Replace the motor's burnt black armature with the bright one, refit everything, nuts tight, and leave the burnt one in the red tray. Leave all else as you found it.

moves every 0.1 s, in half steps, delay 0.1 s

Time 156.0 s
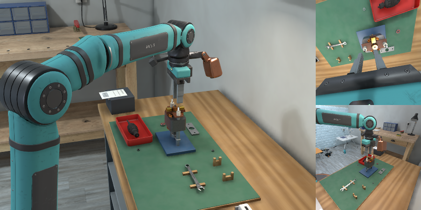C525 R517631538500600501474499596032

R465508619
R463530620
R465554610500500500500
R467574600
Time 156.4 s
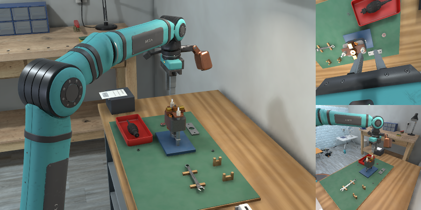C525 R511634559500600500474500596032

R473592587
R478606571
R483618553
R487622536
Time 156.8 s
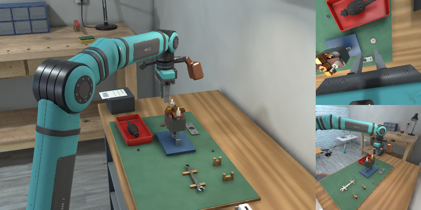C525 R506651574500600500474500596032

R492614521
R494596511
R496568504
R497544500
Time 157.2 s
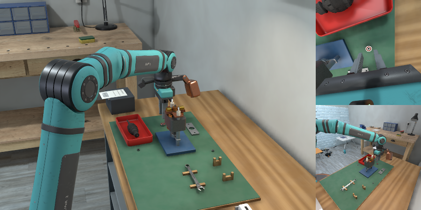C525 R505671579500600500474500596032

R499522499
R499508499
hold
hold
